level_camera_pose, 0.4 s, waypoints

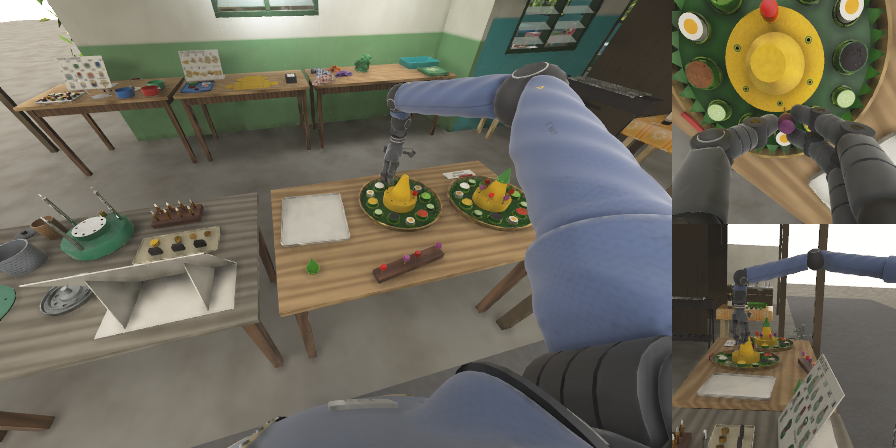R 253 630 906, 0 100 -2, -51 -2 -86, 10, tips 0 -17 176, 15 17 178, -15 14 177. Base. Camera 1549, 0 72 69, 100 0 0
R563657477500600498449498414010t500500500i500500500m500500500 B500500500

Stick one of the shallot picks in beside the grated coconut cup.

R565658478501600499447500415000t500512495i500490496m500493497
